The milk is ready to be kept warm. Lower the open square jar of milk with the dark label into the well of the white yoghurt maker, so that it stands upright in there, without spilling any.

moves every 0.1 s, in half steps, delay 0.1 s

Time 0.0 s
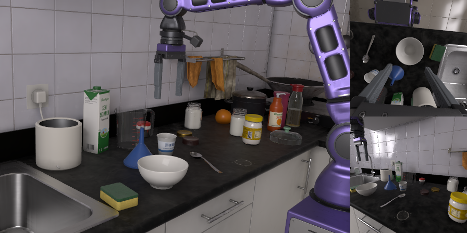C514 R500553524500600499436500423080e584480497

hold
R503500511
R507502527501500502500
R512504553505502504500
R520504578509504507500
R525504598510504509500
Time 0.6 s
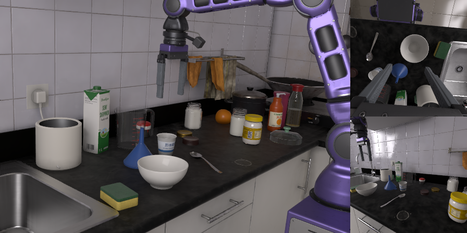C514 R504554537497600504435501424080e585480498

R526504607513504512500
R525504611517506513500
R527504611517506513500
R527504613517506513500
R525504613519508516500
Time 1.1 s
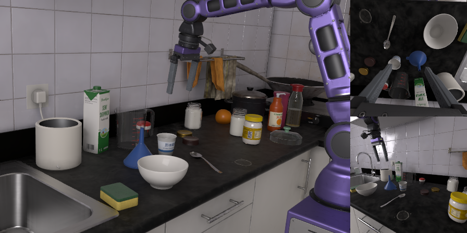C514 R510555565486598517431503428080e589480503

R527504613520508516500
R527502613522508519500
R527502613522508519500
R525502611522508517500
R525502613522508517500
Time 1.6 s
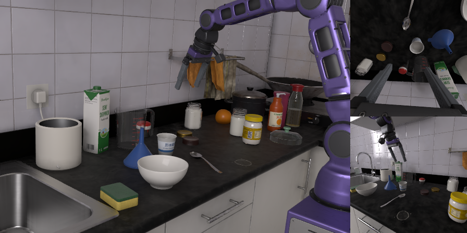C514 R517556595473589536425504434080e592481508

R527502613522508519500
R527500613522508519500
R525500613522506519500
R525502613522506519500
R527502611520508516500
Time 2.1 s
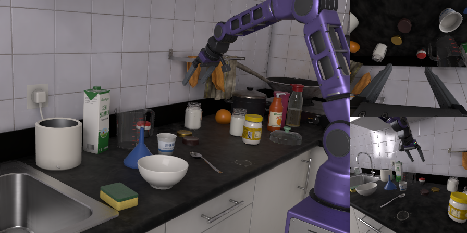C514 R524557626462575554420504440080e593485519

R527504611520508516500
R525506611520506516500
R523512612519506516500
R519516609517506515500
R519522605515506513500
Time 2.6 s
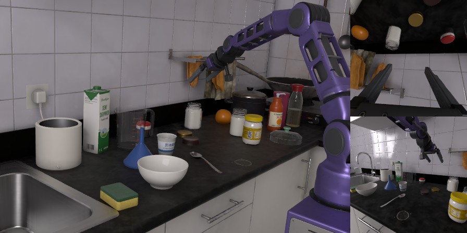C514 R530559657457559568416502446080e596496538

R516528598513504512500
R509534588510502509500
R508538577507502506500
R499544562505502505500
R496550551
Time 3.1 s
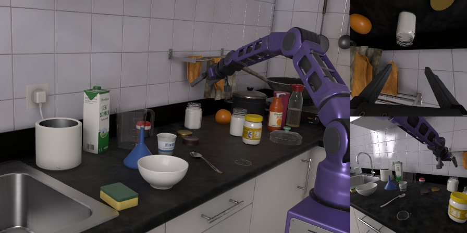C514 R533569679455551574414500448080e597514555

R494546538
R493538525
R494524513
R496510505
hold
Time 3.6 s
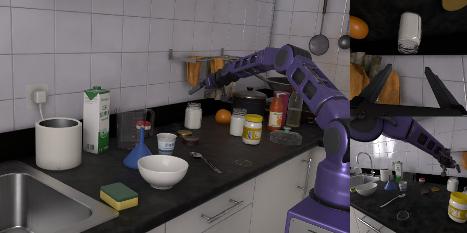C514 R532578685455550574414500448080e596525560

hold
R500502500
R498510506502502501500
R494522513502504501500
R492536523502506501500
R490546528502508501500
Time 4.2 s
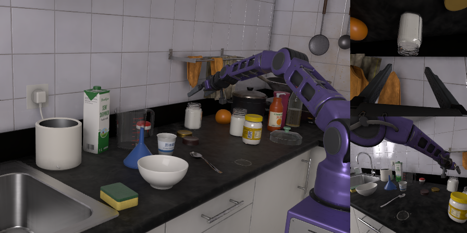C514 R531582688457549576413500451080e593529561

R488550530
R488548528
R492538523502502501500
R492526512
R496510505
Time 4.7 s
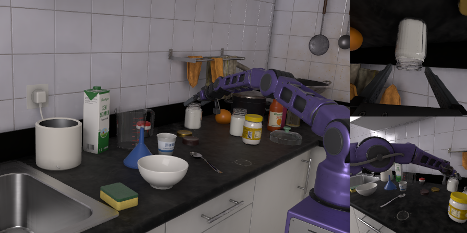C514 R528593694459548577412500453080e587546565

hold
hold
R500500500500500500460
R500500500500500500460
R500500500500500500460
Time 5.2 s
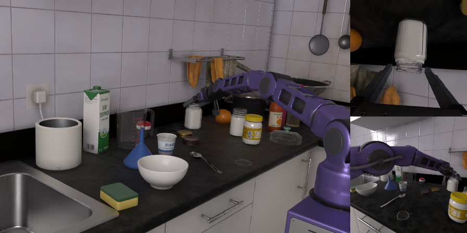C514 R528593695459548577412500453066e587546565

R500500500500500500460
R500500500500500500490
R500500500500500500490
R500500500500500500490
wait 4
R501486498
R502470494
R505440491
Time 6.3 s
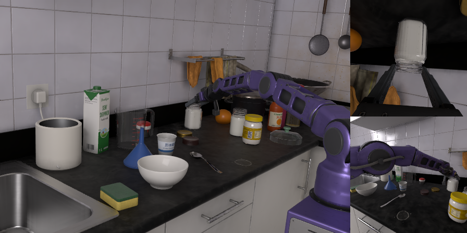C514 R528593694459549577412500453061e587544565

R506420487
R506412485
R505412483
R502418478500502500500
R497426472
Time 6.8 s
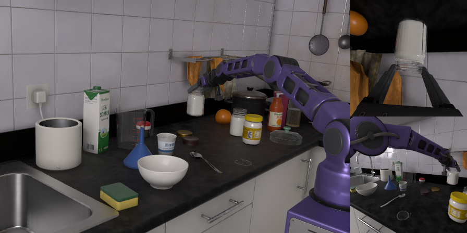C514 R529572690459549577412500453061e588528559

R491434464
R487440459
R480448451
R478454444
R472460436502498501500
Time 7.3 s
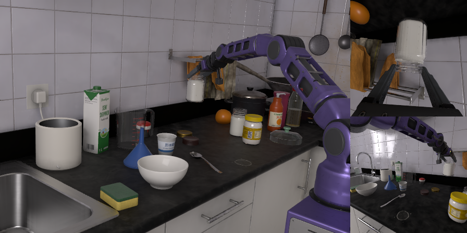C514 R526557679460549578411500454061e587511549

R466466428
R461474423500498500500
R455480415
R452488410499498502500
R449492407
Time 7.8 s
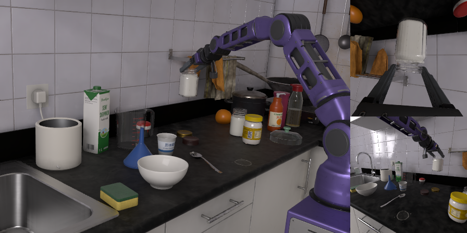C514 R516550659459548577412501452061e582497532

R447496406
R446498404
R448498404500498500500
R447498406
R447500406
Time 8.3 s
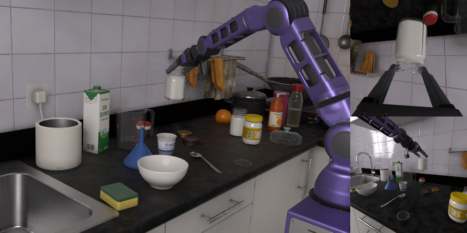C514 R502549633457548576413500451061e572490510

R446500404
R448498404500498500500
R446498404
R445500406500498500500
R443500405500496500500
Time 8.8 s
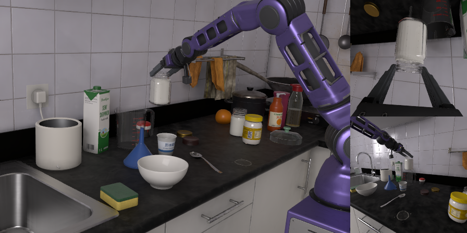C514 R488549607456549576413500450061e563491487

R445500408
R440498409500496500500
R434498409500494500500
R436498416
R432498417502494501500
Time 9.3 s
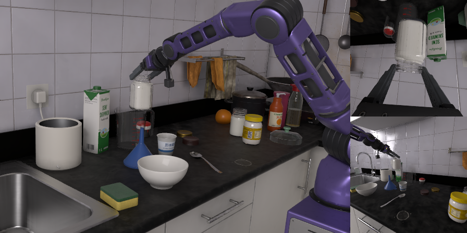C514 R470549579454549574415500447061e557496469

R428498422502494501500
R428498432501494502500
R426498438499494502500
R427498451500494500500
R426496461
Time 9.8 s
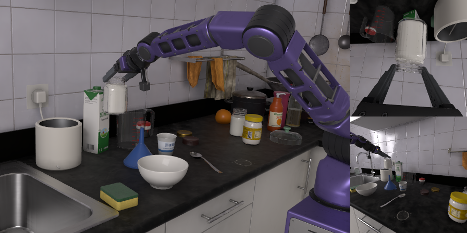C514 R450549561449549571419500442061e550505461

R423496470502496501500
R422496480
R415498491
R409502498501498502500
R419508500501496502500
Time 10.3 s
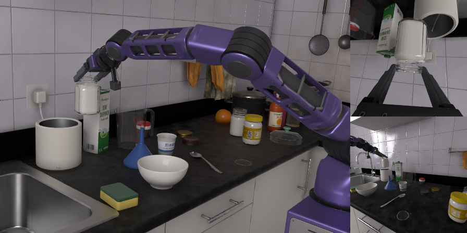C514 R427550557448549570419500441061e537520469

R434516500
R457522498
R480522498
R494510498
hold
